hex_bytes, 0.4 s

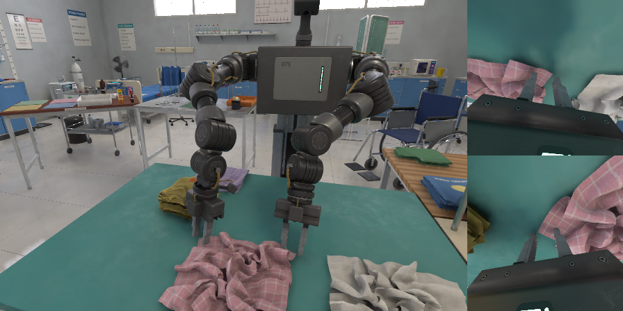R -92 477 590, -12 98 -12, 72 0 -69, 34. L 150 474 536, -16 91 -39, 92 0 -38, 32. Base. Camera 1277, 0 37 93, 100 0 0

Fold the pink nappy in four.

7FB807839800800800B1D80480382E800800800B4B800800800
